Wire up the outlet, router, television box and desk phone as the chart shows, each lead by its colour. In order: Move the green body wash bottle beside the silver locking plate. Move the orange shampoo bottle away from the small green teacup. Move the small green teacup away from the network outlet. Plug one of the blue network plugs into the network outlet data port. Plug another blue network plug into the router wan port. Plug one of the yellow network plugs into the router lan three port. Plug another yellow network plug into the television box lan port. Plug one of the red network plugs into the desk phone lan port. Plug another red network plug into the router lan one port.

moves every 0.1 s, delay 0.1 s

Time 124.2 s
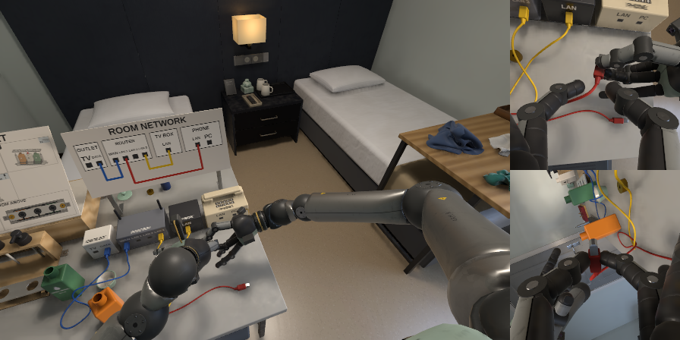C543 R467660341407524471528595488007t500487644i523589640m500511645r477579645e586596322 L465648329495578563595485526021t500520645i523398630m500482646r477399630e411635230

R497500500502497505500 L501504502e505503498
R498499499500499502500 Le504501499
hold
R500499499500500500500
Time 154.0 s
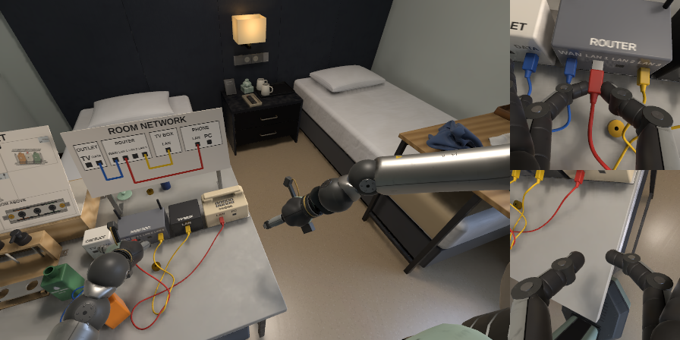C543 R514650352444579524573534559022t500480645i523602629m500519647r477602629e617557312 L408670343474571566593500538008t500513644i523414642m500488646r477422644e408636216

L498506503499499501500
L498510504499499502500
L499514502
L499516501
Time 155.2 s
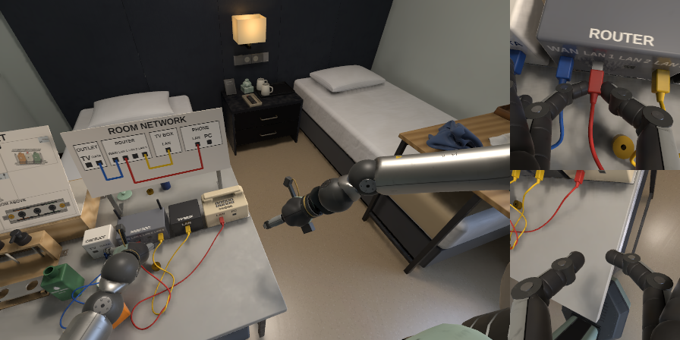C543 R514650352444579524573534559022t500480645i523602629m500519647r477602629e617557312 L407680347470571563592503540008t500513644i523414642m500488646r477422644e408636221

hold
hold
L498498503
L497498507
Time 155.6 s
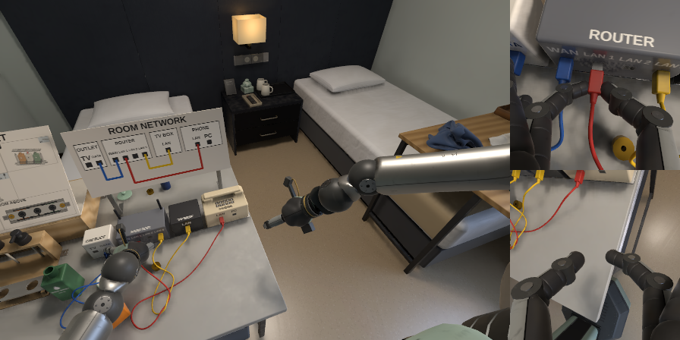C543 R514650352444579524573534559022t500480645i523602629m500519647r477602629e617557312 L407680347470571563592503540008t500513644i523414642m500488646r477422644e408636221

L496498509
L496498508
L496497507
L495497508
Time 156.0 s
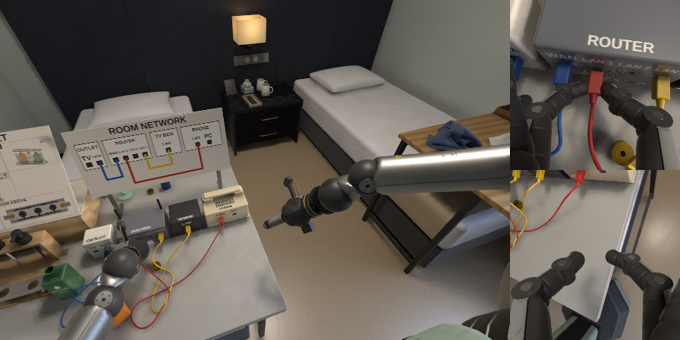C543 R513650352444579524573534559022t500480645i523602629m500519647r477602629e617557313 L406680350470572563592503540008t500513644i523414642m500488646r477422644e409636224

hold
L495497508
L495497509
hold
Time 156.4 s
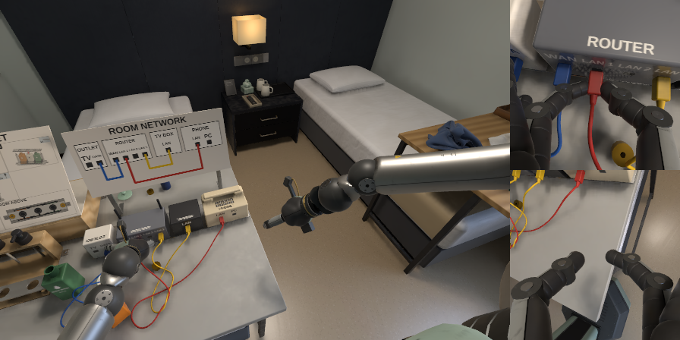C543 R513650352444579524573534559022t500480645i523602629m500519647r477602629e617557313 L406680350470572563592503540008t500513644i523414642m500488646r477422644e409636225

L495497509
hold
hold
hold
L499499499501500500500
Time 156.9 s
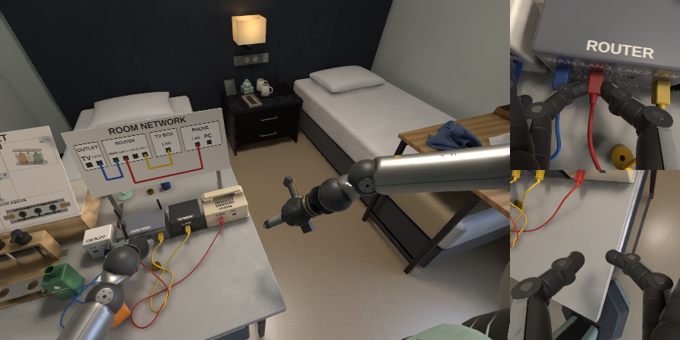C543 R513650352444579524573534559022t500480645i523602629m500519647r477602629e617557313 L405680351470572563592503540008t500513644i523414642m500488646r477422644e409636225

L500497498
R499499499 L500497497
L501497496
L501497496
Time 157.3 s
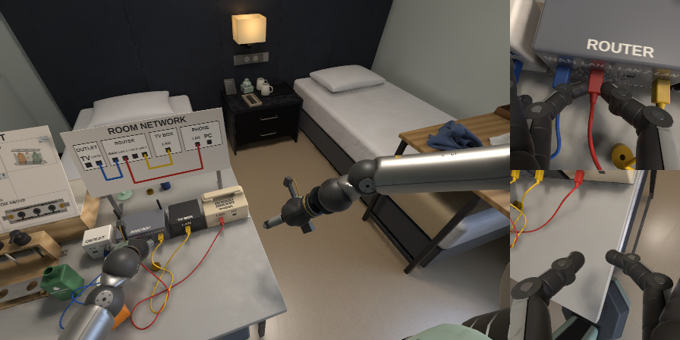C543 R514650351444579524573534559022t500480645i523602629m500519647r477602629e617557312 L406680349470572563592503540008t500513644i523414642m500488646r477422644e410636223

hold
hold
L500499498
hold
hold
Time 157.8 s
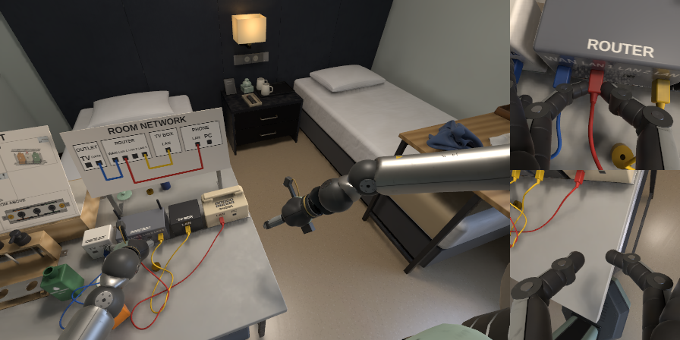C543 R514650351444579524573534559022t500480645i523602629m500519647r477602629e617557312 L406680349470571563592503540008t500513644i523414642m500488646r477422644e410636223

hold
L500499499
hold
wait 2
Lt500474486m500538475r500501501
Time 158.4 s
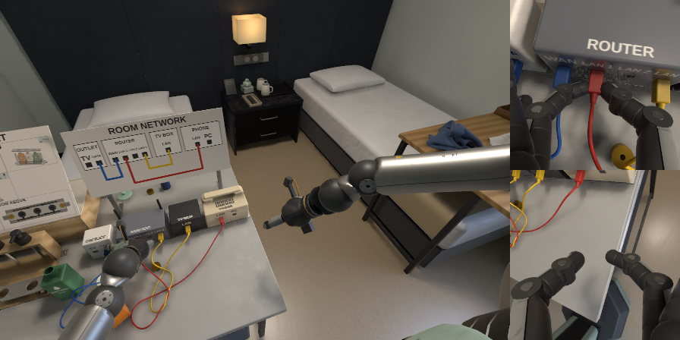C543 R514650351444579524573534559022t500480645i523602629m500519647r477602629e617557312 L406680349470571563592503540008t500513644i523414642m500488646r477422645e410636223

Lt500487494m500520490
Lt500501500m500501500r500500499
Lm500499500r500500499
Lt500501500
Lr500499500
Lt500501500i500499499m500499500r500498500
L500496497
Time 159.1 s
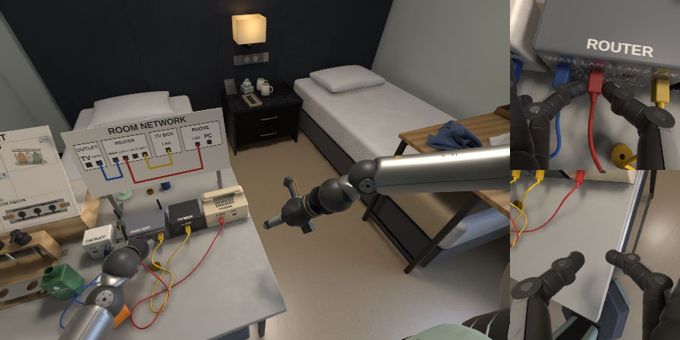C543 R514650352444579524573534559022t500480645i523602629m500519647r477602629e617557312 L406680349470571563592503540013t500516644i523414642m500486646r477422644e410636223

L501490495m500498500
L502481492t500501499
L503472491i500498499r500498499
L501465486t500501500i500492495r500488493
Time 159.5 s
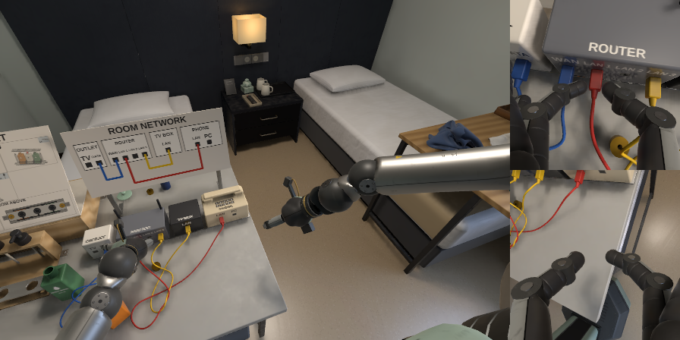C543 R514650351444579524573534559022t500480645i523602629m500519647r477602629e617557312 L407674347470571563592503540015t500517644i523413641m500484646r477420644e409636222

L498460479500500499500t500501501i500489492r500484491e498501486
L495463470t500501501m500499500r500484490
L490471462500500499500t500501501r500488492
L487482460i500496496r500493494
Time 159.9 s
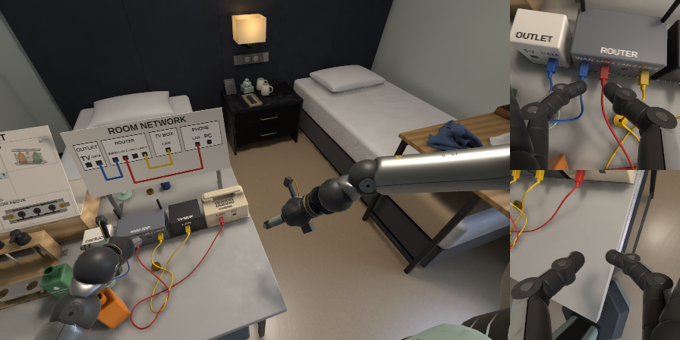C543 R514650351444579524573534559022t500480645i523602629m500519647r477602629e617557312 L406658337471572563592502540017t500518644i523405636m500483646r477404635e408636215

L487492464499499499500i500496497r500495496
L490498473499499499500i500495496r500497497
L493500482
L495500490i500496496
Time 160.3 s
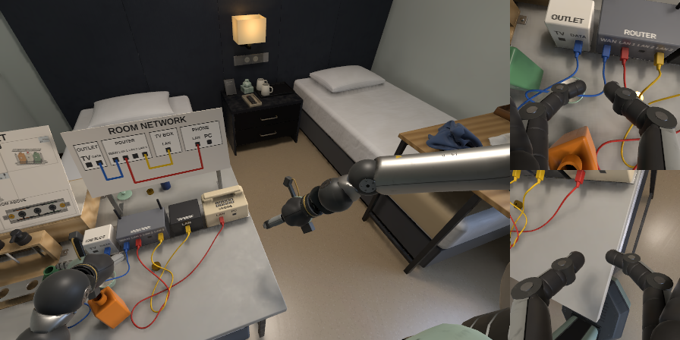C543 R513650352444579524573534559022t500480645i523602629m500519647r477602629e617557313 L401655324471573563592501540018t500519645i523402633m500483646r477400631e419640202

Li500496496r500496497
L499500498
Lr500497497
L500499499r500499499
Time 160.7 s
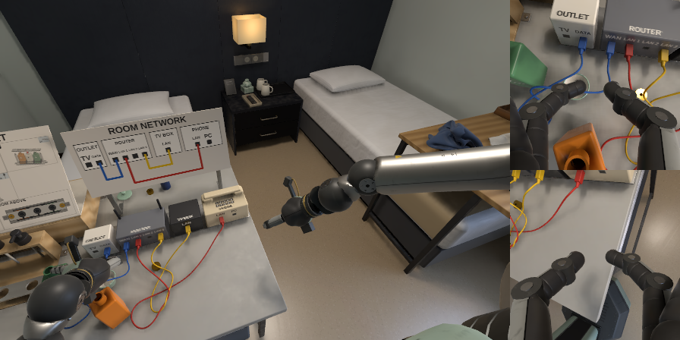C543 R513650352444579524573534559022t500480645i523602629m500519647r477602629e617557312 L400655322471573562591501540018t500519645i523402633m500483646r477398629e422640200

hold
L500498499
L500494499
L500487499
L500476499
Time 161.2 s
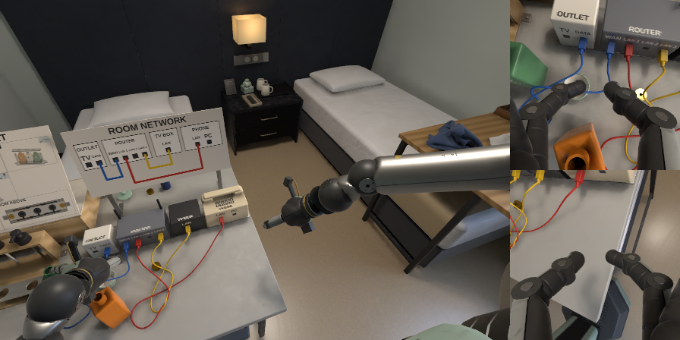C543 R514650352444579524573534559022t500480645i523602629m500519647r477602629e617557312 L400654322471573562591501540018t500519645i523402633m500483646r477397629e422640200

L500467499
L500463499500500499500
L500465499
L501475499e520500526
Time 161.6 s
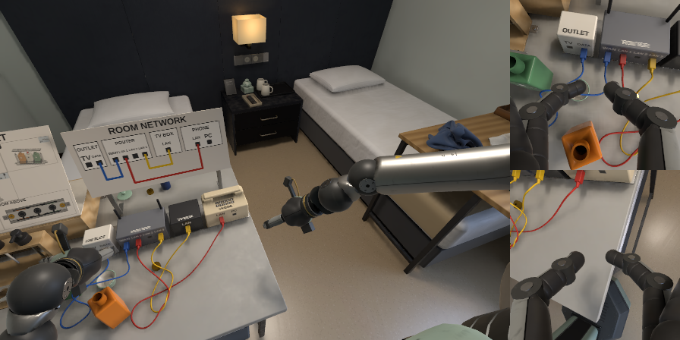C543 R514650352444579524573534559022t500480645i523602629m500519647r477602629e617557312 L400642322472573563591501540018t500519645i523402633m500483646r477397629e436644210

L499485499e507499516
L498493498
hold
hold
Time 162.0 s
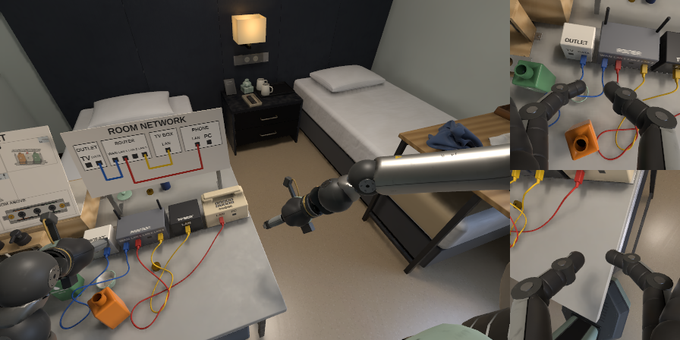C543 R513650352444579524573534559022t500480645i523602629m500519647r477602629e617557312 L400634322472573563591501541018t500519645i523402633m500483646r477397629e442644217

L500499499
hold
hold
hold
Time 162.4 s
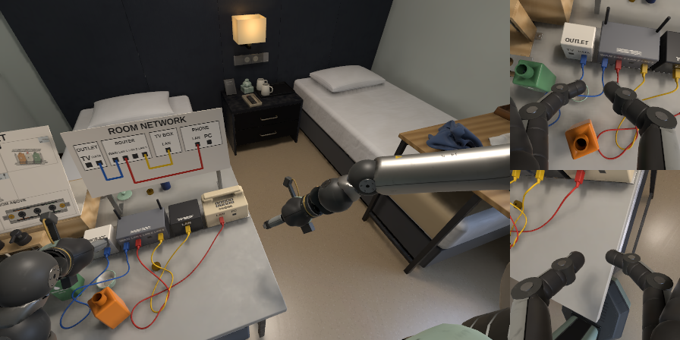C543 R513650352444579524573534559022t500480645i523602629m500519647r477602629e617557312 L400634322472573562591501541018t500519645i523402633m500483646r477397629e442644217

hold
hold
hold
hold
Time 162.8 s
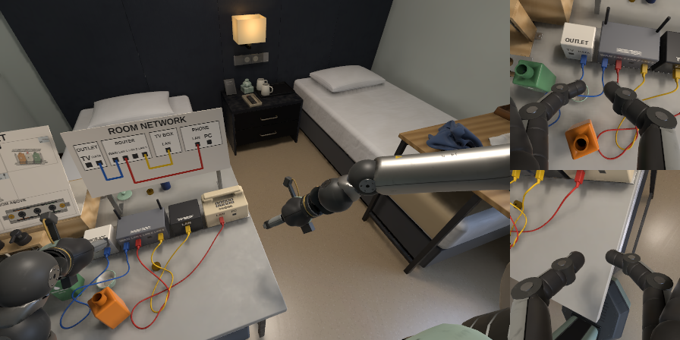C543 R513650352444579524573534559022t500480645i523602629m500519647r477602629e617557312 L400634322472573562591501541018t500519645i523402633m500483646r477397629e442644217

hold
hold
hold
hold
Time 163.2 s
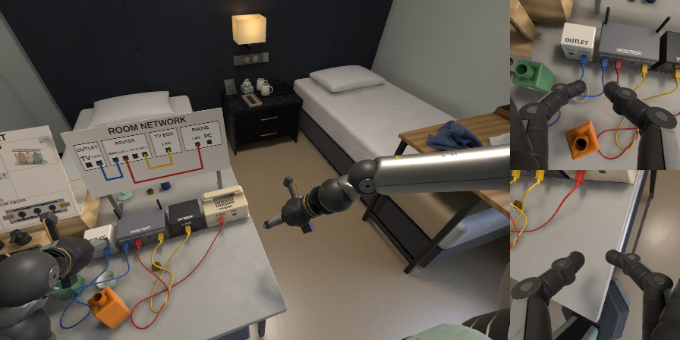C543 R513650352444579524573534559022t500480645i523602629m500519647r477602629e617557312 L400634322472573562591501541018t500519645i523402633m500483646r477397629e442644217

done
